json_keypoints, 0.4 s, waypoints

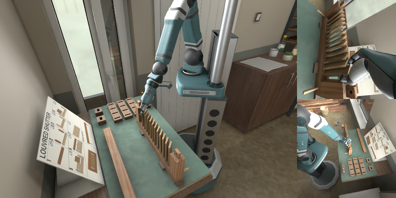R 319 366 156, 37 -4 -93, 16 99 2, 19, tips 15 23 124, 15 69 125, 7 45 63. Base. Camera 146 1014 649, 18 -83 -53, -98 -18 -5
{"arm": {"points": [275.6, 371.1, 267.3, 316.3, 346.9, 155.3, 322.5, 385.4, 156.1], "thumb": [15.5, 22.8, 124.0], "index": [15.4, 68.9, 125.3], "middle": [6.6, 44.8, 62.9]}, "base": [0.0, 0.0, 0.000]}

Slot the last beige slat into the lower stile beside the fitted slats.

{"arm": {"points": [273.8, 369.3, 263.8, 316.7, 353.6, 152.2, 320.5, 377.1, 152.9], "thumb": [16.4, 32.7, 122.0], "index": [16.2, 60.0, 123.5], "middle": [6.6, 44.8, 62.8]}, "base": [0.1, 0.0, 0.000]}
